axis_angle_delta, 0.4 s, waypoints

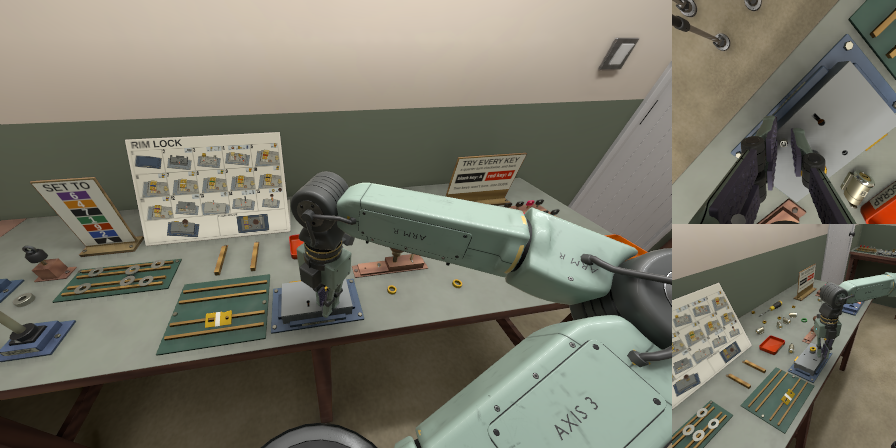R 538 -41 55, 0 0 -100, 73 69 0, 14. Base. Camera 241 -14 491, 78 -13 -61, -16 -99 0

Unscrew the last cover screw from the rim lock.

position: 0.3 0.1 0.0; rotation: 0.00 0.00 -1.00 29.7; gripper: 0.7
base: 0.0 0.0 0.0
